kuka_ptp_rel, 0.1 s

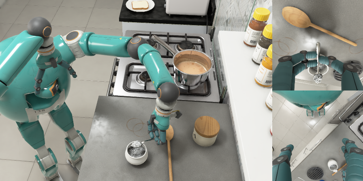R joints 140 39 -52 101 -54 111 -163, 304 16 265, 0 0 -100, 0 100 0, 126, tips 0 -75 146, 12 74 147, -12 74 147. L joints 122 57 -86 56 -66 89 5, 648 217 86, 0 -20 -98, 93 -35 7, 2, tips 0 11 129, 12 -9 130, -12 -7 130. Torso joints 396. Camera 1072 -228 994, -53 44 -72, 64 77 0

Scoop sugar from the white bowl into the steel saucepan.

R: PTP_REL {A1 0.16, A2 -0.01, A3 0.04, A4 -0.09, A5 0.06, A6 0.08, A7 0.02}
L: PTP_REL {A1 0.72, A2 2.83, A3 -0.87, A4 2.66, A5 0.83, A6 -0.22, A7 1.55}
L: GRIP(0.1)
